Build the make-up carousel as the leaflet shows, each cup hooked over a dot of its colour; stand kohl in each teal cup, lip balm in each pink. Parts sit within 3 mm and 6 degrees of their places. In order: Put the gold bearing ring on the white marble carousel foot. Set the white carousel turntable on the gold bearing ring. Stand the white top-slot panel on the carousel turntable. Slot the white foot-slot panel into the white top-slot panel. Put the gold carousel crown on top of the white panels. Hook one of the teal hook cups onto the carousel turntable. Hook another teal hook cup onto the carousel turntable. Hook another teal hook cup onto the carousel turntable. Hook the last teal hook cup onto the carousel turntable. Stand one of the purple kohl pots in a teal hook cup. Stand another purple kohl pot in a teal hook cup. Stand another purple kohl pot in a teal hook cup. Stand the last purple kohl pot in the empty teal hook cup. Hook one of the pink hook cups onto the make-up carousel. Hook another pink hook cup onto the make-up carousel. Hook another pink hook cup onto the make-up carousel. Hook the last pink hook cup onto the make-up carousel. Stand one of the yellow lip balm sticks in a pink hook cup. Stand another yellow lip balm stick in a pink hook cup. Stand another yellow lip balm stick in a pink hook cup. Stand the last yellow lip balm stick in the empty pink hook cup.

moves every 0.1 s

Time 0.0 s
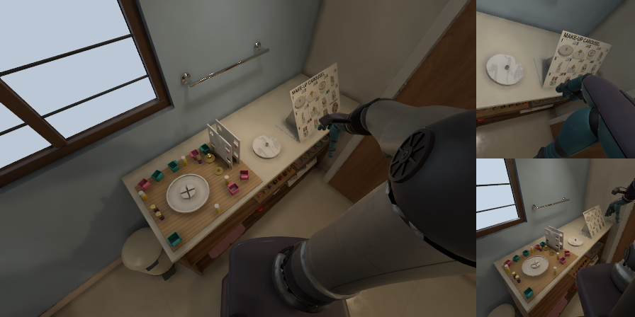C555 R577624356500600500501500600096t515488623i521606624m504606625r487607622l472604602e543528262 E500554

R500500499
B501499503
B503497512
B506493525
B509490538
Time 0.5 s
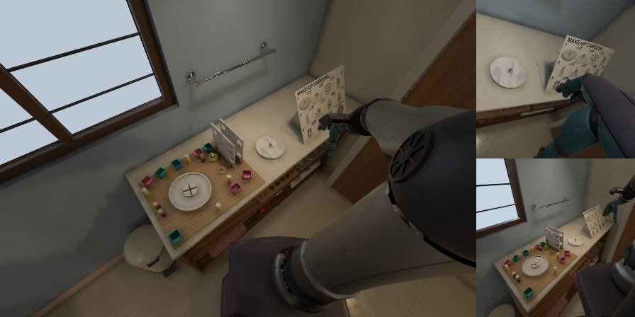C555 R577624356500600500501500600096t515488623i521606624m504606625r487607622l472604602e543528262 E500554

B512487549
B515485559
B518483567
B519481574
B520480579
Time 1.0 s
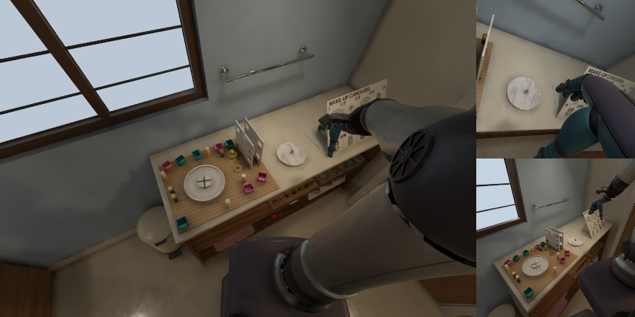C555 R577625356500600500501500600096t515488623i521606624m504606625r487607622l472604602e543528261 E500554

B521479582
B522479582
B521480579
B519481575
R500499499 B518483570
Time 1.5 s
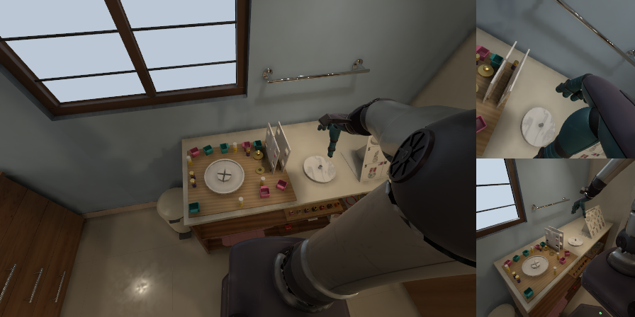C555 R577625356500600500501500600096t515488623i521606624m504606625r487607622l472604602e543528261 E500554

B516484563
B513487553
B510489541
B507492529
B504495517
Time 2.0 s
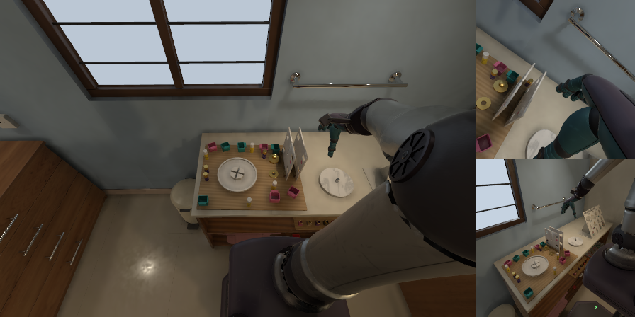C555 R577625356500600500501500600096t515488623i521606624m504606625r487607622l472604602e543528262 E500554

hold
hold
hold
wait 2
E499500
E487498
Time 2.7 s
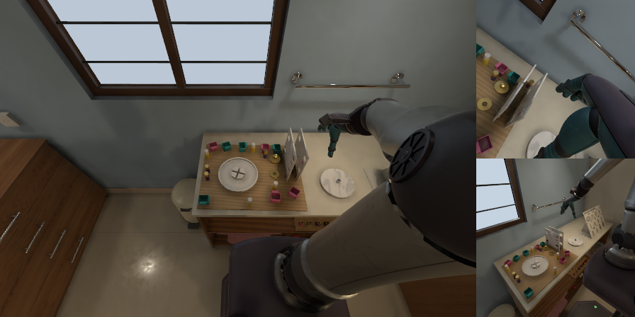C555 R577624356500600500501500600096t515488623i521606624m504606625r487607622l472604602e543528262 E500554

E467494
E451491
E453491
hold
hold
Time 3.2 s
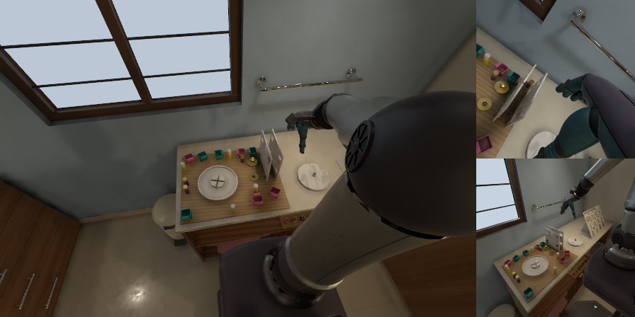C553 R552625367500600500482500598096t515488623i521606624m504606625r487607622l472604602e537529268 E490552

hold
hold
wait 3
Rm500499500
Ri498500500m500485500r500492501l500499501
Ri496500500m500453485r500462496l502480507
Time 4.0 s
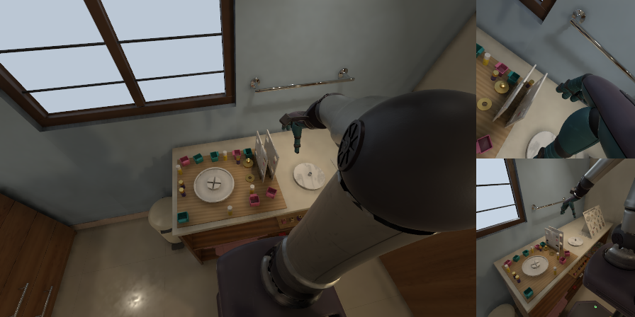C553 R550625368500600500480500598096t515488623i520606624m504597625r487601622l472603603e536529269 E489552

Ri495500500m501445465r502437471l505448498
Rm502458453r502446450l507438471
Ri498500500m502482464r502473451l505459452
Rr501495473l502486464
Rl500501485
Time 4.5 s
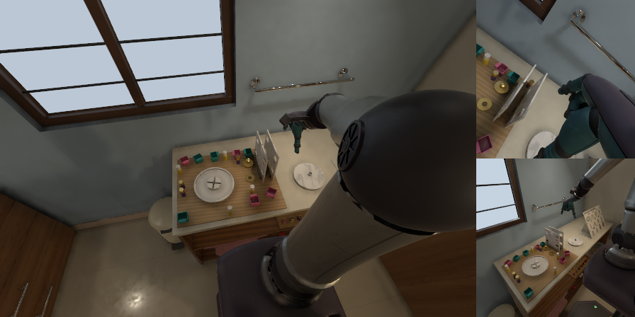C553 R550625368500600500480500598071t515488623i516605624m506544575r490539568l478538564e536529269 E489552

Rr500501497l501500498
R499498502t500511501i500489501r500501498l501500496
R496495506501500500500
R488493514502499499500t500513501i500487500
R479495522502498497500t500510497i499487489
R468506528500496494500t500511490i499490491
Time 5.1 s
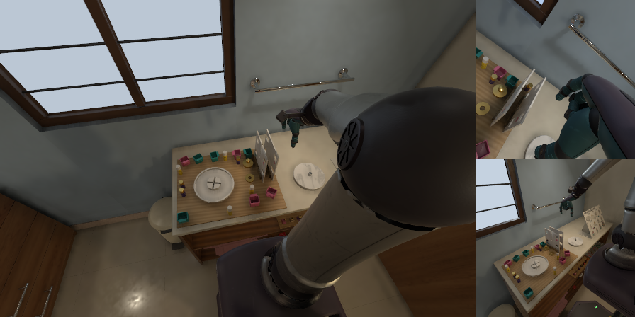C553 R547624372501600501480499598048t515503624i515588623m506543575r490540566l479539560e536529270 E489552

R458522531498493491500t500507491i500496492
R451539528497492489500t499502495i500499496
R449552523499492489500t500502497i500500499
R450561516503494491500t500504498i500496499m500500499r500500499l500500499
R453566508507497494500t500502496i500499499r500500501
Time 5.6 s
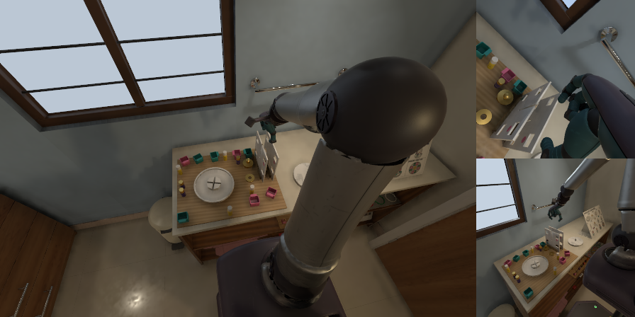C553 R529639382514599500471505596036t515511614i515582614m506543574r490540566l479539560e535532287 E489552

R459571502509500498500t500502500i500497499r500500499
R468575497508501501500t500504500i501496499m500500497r500500498l500501498
R479578494506502504500t500499499i500501499m500500501r500500501l500501500
R489580493502502506500m500500501r500500501l500500501
R497580493499502507500
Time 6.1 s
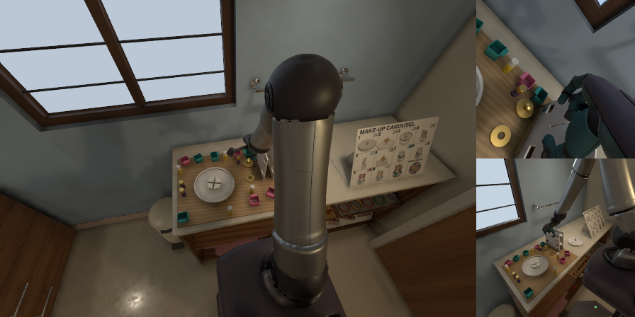C553 R517668383514599508472496596034t515513612i515580613m506543574r490540566l478539559e525542309 E489552

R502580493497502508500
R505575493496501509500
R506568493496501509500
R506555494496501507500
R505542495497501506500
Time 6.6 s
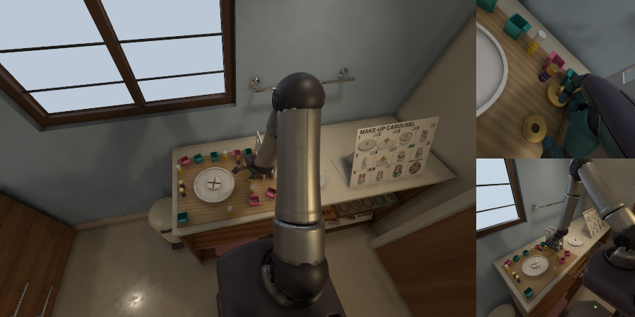C553 R517698380503600502474499596036t515512612i515581612m506543574r490540566l478539560e534561333 E489552

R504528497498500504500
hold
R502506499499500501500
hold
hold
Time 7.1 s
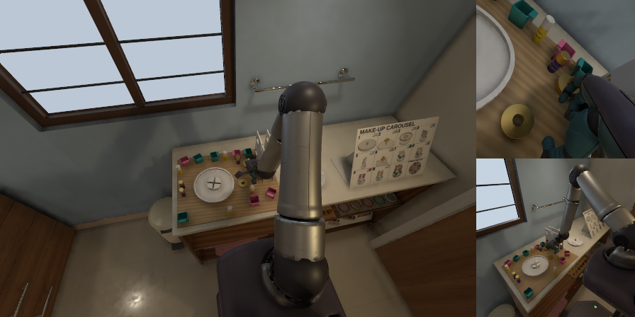C553 R518705379500600500474500597036t515512612i515581612m506543574r490540566l478539560e539568337 E489552

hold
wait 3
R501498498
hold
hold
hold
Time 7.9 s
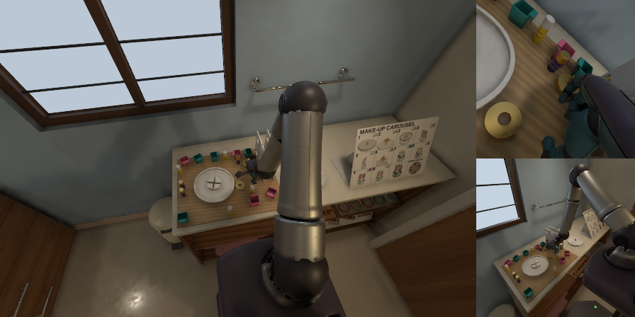C553 R518705379500600500474500597036t515512612i515581612m506543574r490540566l478539560e539567337 E489552

hold
R496495499
R490490498500501500500
R480482494
R473478489499501501500
R471487480499500503500
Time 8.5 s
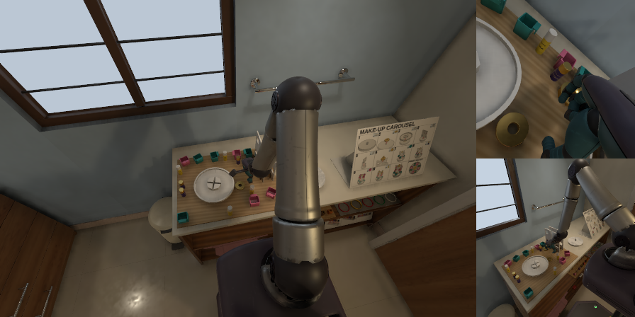C553 R512700377499600499475500597036t515512612i515581612m506543574r490540566l478539560e534563334 E489552

R474502473498500503500
R481515473499500501500
R488519478500499497500
R494514486
hold
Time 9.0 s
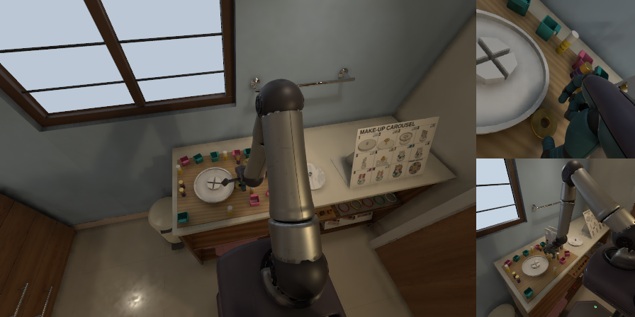C553 R506704369500600499474501597036t515512612i515581612m506543574r490540566l478539560e526565335 E489552

R500502497501500499500
hold
hold
hold
R501508499
R501515499
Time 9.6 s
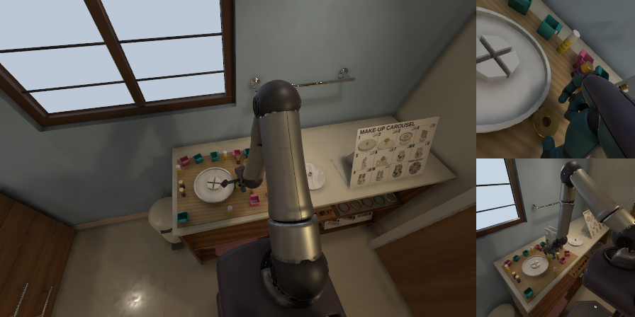C553 R505705369501600499474501597036t515512612i515581612m506543574r490540566l478539560e524566335 E489552

R502520499500501500500
R502519499t501506495i501494495
R501516499t500504499i500499500
R501512499500501501500t500504500i500497500m500500499r500500499l501500499
R500507500t501502498i501497498m500500501r500500501l501500500
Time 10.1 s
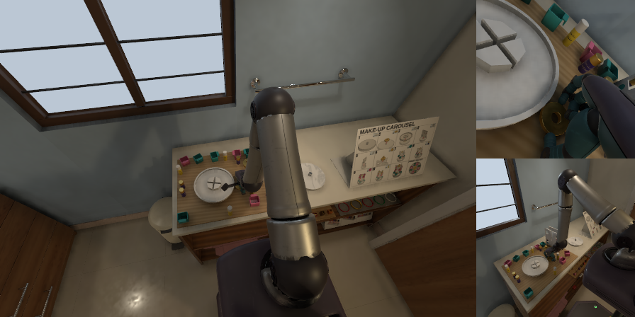C553 R506712369501600500475501597030t515516610i516577610m506543574r490540566l479539560e523573340 E489552

Ri501498497
Rt501502497m500500501
R501503498500499500500t500501500
Ri500497500m500500499r500500499l500500499
Rt500503501i501495500m500500497r500500497l500500498
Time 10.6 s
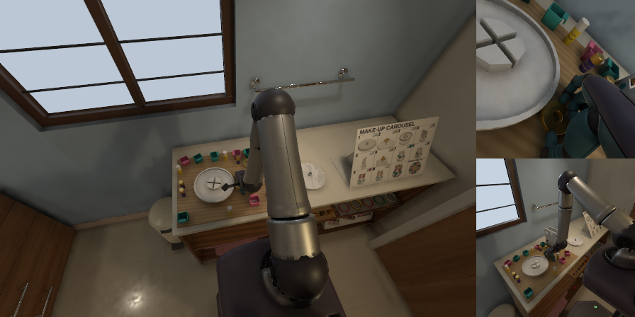C553 R506713369500600499475501597027t516517607i516576607m506543575r490540567l479539560e524574340 E489552

Rt500504500i501494499l501500497
Rt501505499i501493499m500500497r500500497
R501502499t501506499m500500497r500500497l501500497
Rm500500497r500500497
R501499499
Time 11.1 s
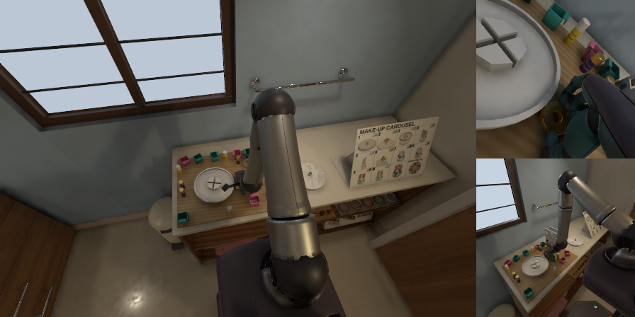C553 R506713369500600499475501597025t516518607i517573607m506543570r490540562l479539555e524574341 E489552

R501494499m500500497r500500497l500500498
R501486498
R502475498500501499500
R505464496500502499500m500500497r500501498l500501498
R508454496500503499500
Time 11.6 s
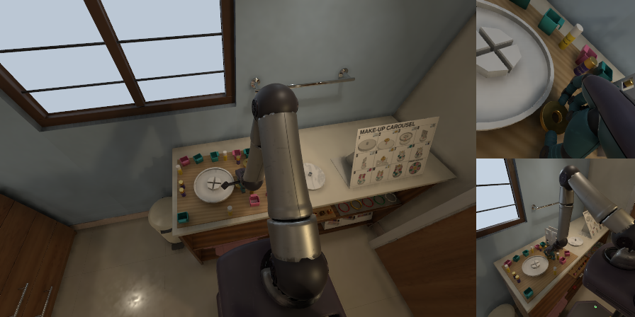C553 R506707368501600499476501597025t516518607i517574607m506543566r490540559l479539553e524568336 E489552

R512445495500504499500
R516436495500505498500t500505499m500501498r499501499l500501499
R522429495500506498500
R528424495500508498500
R537424497500510498500m500501499r500501499l500501499
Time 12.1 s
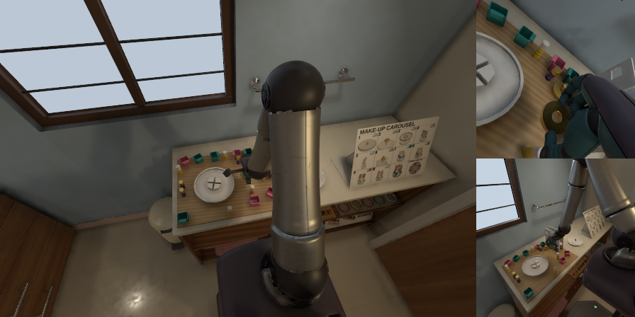C553 R512685367503600500482501598026t516518607i517574607m506544563r490541557l478541551e527546315 E489552

R546428500500512499500
R556437504500515499500
R567450508501517500500
R576468512502520500500
R582486514502521500500
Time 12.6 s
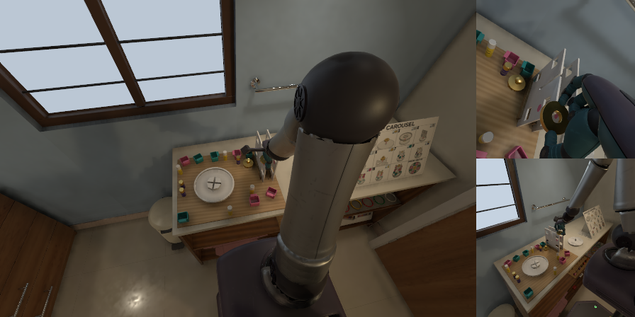C553 R535658369504600500503500600026t516518607i517574607m506545562r490542556l478542551e533533292 E489552

R583505516502522501500
R581522516501522501500
R576538515501522502500
R570549514501522503500
R564557513502520503500
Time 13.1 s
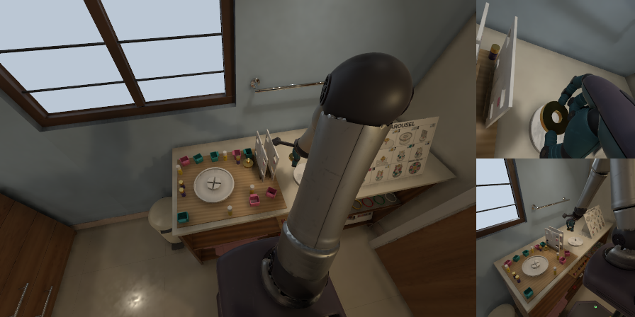C553 R566666375501600500533499594026t516518607i517574607m506545562r490542556l478542551e545540305 E489552

R559560513502519503500
R552560511501517502500
R546556510501515501500
R539550508500512500500
R532543507500509499500
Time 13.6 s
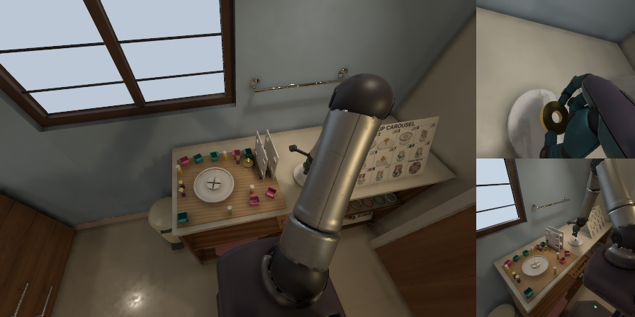C553 R587690380498600502554500584026t516518607i517574607m506545562r490542556l478542551e560557324 E489552

R525536505
R518528503499503498500
R512519502
R506510501
hold
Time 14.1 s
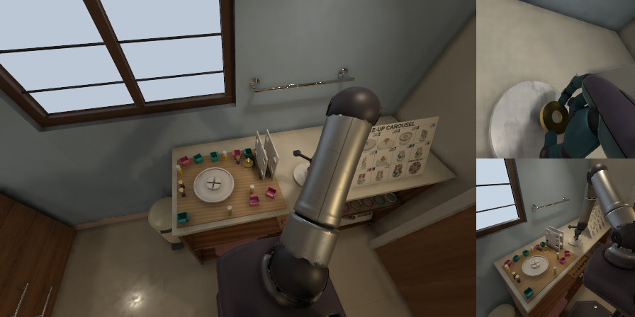C553 R594701382500600500558500581026t516518607i517574607m506545562r490542556l478542551e564567330 E489552

R500501499500500499500
hold
hold
R500499499
R500500499
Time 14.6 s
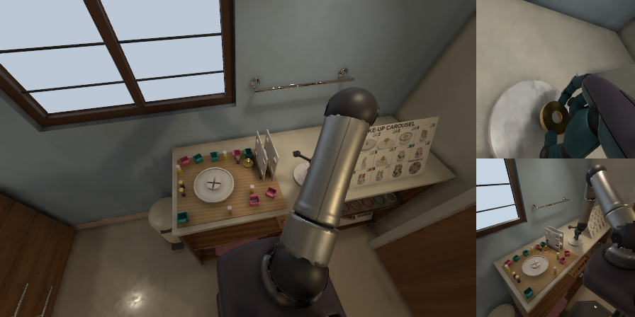C553 R595701382500600500558500581026t516518607i517574607m506545562r490542556l478542551e563568331 E489552

R499505499500500501500
R499510499
R499515499500500502500
R499518499e511515505
R499518499e510515505
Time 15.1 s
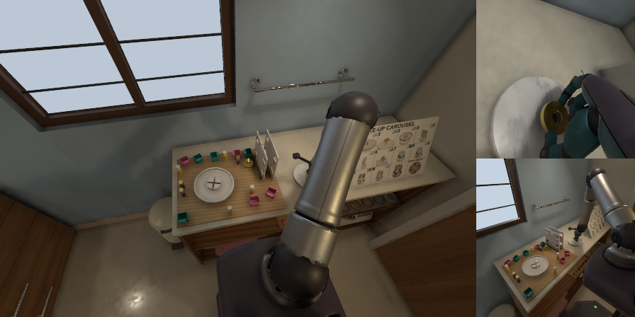C553 R594705382499600500558501581026t516518607i517574607m506545562r490542556l478542551e566571332 E489552

R499516499e507514506
R500511499e504510505
Re502505503
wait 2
Rt499504499i501495499r500501500
Rt500501500i500498500
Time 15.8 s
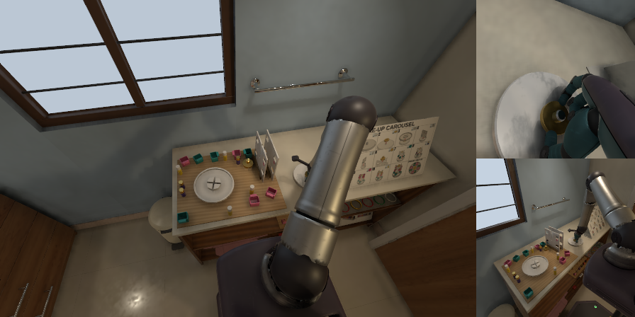C553 R594710382498600500558501581026t516518607i517574607m506545562r490542556l478542551e568575334 E489552

R500499499500501500500t500499500i500501500r500499500
R500498499t499497501i500503500r500499500
R500496499t499495503i499505502
R500494499t497492507i498508506m500499505r500500503l500499503
R500490499i499506505m500498507r500499504
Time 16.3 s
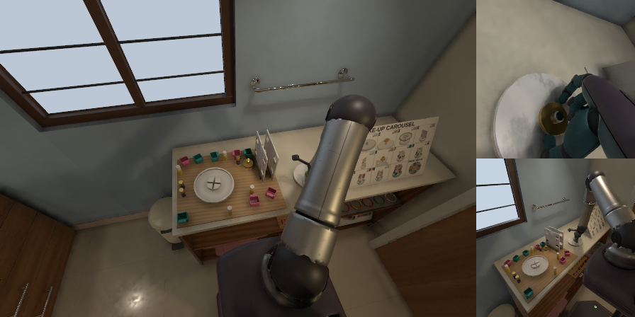C553 R594709382499600500559501581035t515513612i515581612m506544565r490541558l478541552e567574334 E489552

R499488498t497494505i500502503m500499508r500499508l501498506
R499486498m500500506l500499503
R499485499t502501498i500499500m500500505
R500488500t502503497r500500502l500500502
Rt502503497
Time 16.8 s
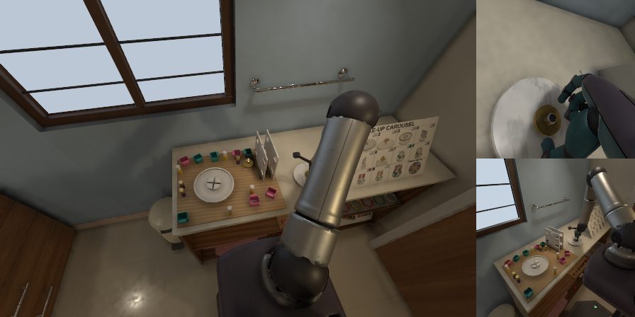C553 R594704382498600500559501581037t515510613i515581613m506543574r490540565l478540556e565570332 E489552

Rr500500501
Rl501500502
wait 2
Rt500500501i500501501m500500501
Rt501496506i501507507m499501512
Rt502488511i503516511m499510532
Rt500481510i506520509m499538546
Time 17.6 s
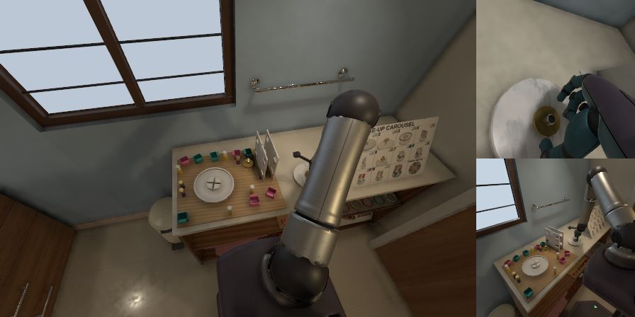C553 R594704382498600500559501581045t516507618i516590620m505544588r490540566l479540559e565569331 E489552

Rt498482505i506512505m501559537
Rt499488501m501544519
Ri503503500m501526502
Rm500511499
hold
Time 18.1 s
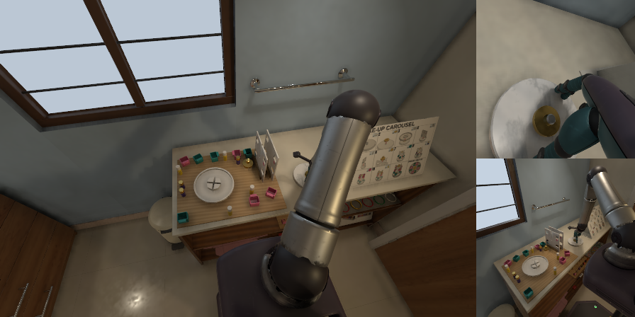C553 R594704382498600500559501581096t515488623i523604625m506602625r490540566l479540559e565569331 E489552

R497496498m500504500
R494489498
R486479497499499500500t500509501i500489500m500488500
R477468495499498500500
R466456494499497500500t500508501i500494500m500495500
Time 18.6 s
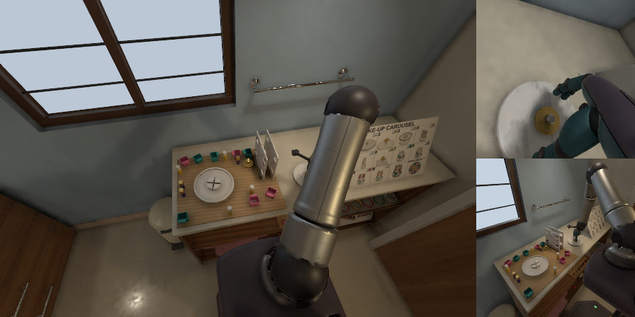C553 R591699381498600499558502581086t515495624i523594626m506597625r490540566l479540559e561565330 E489552

R455446492499495500500t500504500m500499500
R446439491498493500500t500506501i500498500m500496500
R441435490498492500500t500503500i500498500m500497500
R439436490498491500500t500505500i500497500m500498500
R439438490498490500500t500499500i501500500
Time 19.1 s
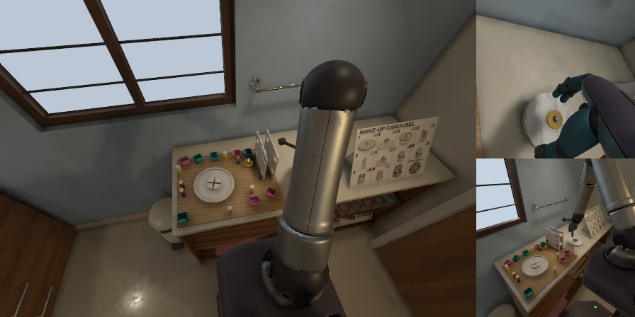C553 R571675378499600498551503586076t515502625i523593625m506593625r490540566l479540559e539546316 E489552

R438442490499490500500
R434446490499489500500i500501500
R427454490499488500500e449483444
R420466490499487501500e456489450
R416482490499487501500e462496461
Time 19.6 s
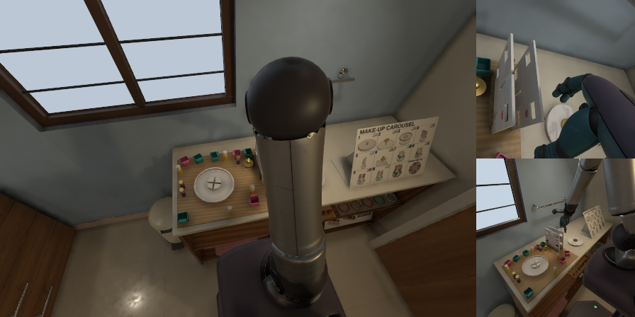C553 R547656375500600496538503592078t515500625i524593625m506593625r490540566l479540559e516536295 E489552

R415501491500488502500e464503477
R416518491501488503500e465509493
R420534492501489504500
R424545492501490504500
R428552493501491503500
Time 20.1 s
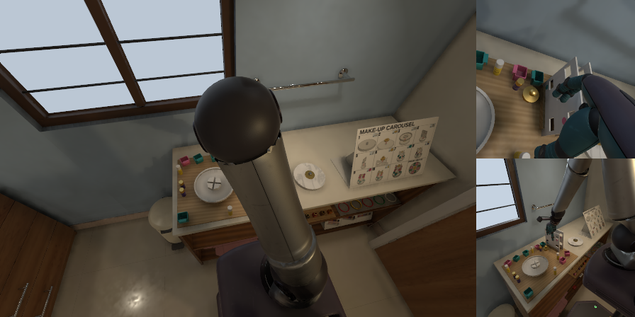C553 R510662372497600497521504598078t515500625i524593625m506593625r490540566l479540559e501540292 E489552

R430555492502492502500
R433557492502493501500
R437557491502494499500
R444554491502495498500
R454548492502497497500
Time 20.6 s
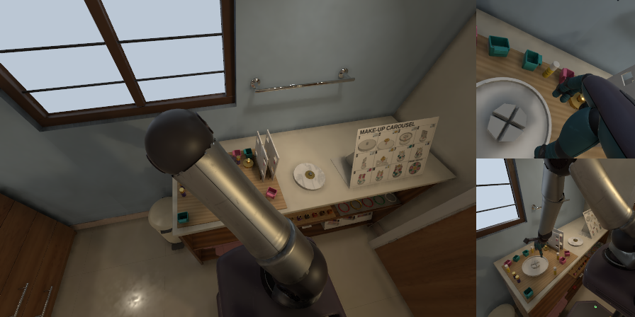C553 R486682370497600498513502599078t515500625i524593625m506593625r490540566l479540559e479557297 E489552

R466538493502498497500
R477527495
R488516497
hold
hold
